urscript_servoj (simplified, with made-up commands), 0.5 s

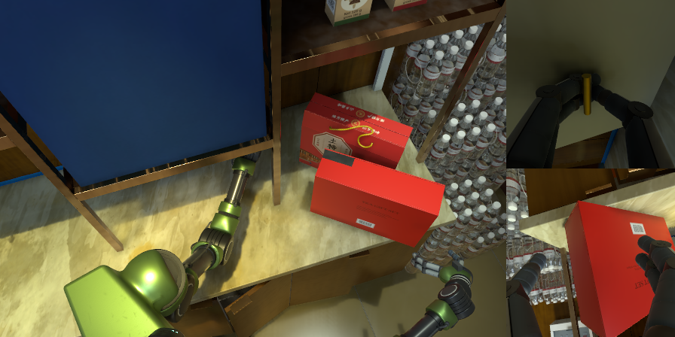R joints -5 54 38 26 -40 -143, 862 -19 146, 20 75 -62, -92 36 13, 112, tips 0 -65 145, 12 64 147, -12 64 147. L joints 39 33 75 -20 -74 37, 588 780 174, 27 94 -19, 0 -20 -98, 0, tips 0 2 142, 12 3 143, -12 -1 143. Torso joints 622. Camera 171 -152 1571, 22 45 -86, 85 -52 -5
right: servoj([-0.0845, 0.9429, 0.6581, 0.4531, -0.7040, -2.4985])
right: rq_move(29)
right: set_thumb([0.000, -0.065, 0.145])
right: set_index([0.012, 0.064, 0.147])
right: set_middle([-0.012, 0.064, 0.147])
left: servoj([0.6819, 0.5720, 1.3119, -0.3543, -1.2923, 0.6370])
left: rq_move(255)
left: set_thumb([0.000, 0.002, 0.142])
left: set_index([0.012, 0.003, 0.143])
left: set_middle([-0.012, -0.001, 0.143])
set_torso([0.622])

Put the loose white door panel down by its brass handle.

right: servoj([-0.0829, 0.9373, 0.6674, 0.4536, -0.7074, -2.4984])
left: servoj([0.6734, 0.5031, 1.4629, -0.3390, -1.3802, 0.6492])
left: set_thumb([0.000, -0.022, 0.125])
left: set_index([0.012, 0.021, 0.131])
left: set_middle([-0.012, 0.015, 0.133])
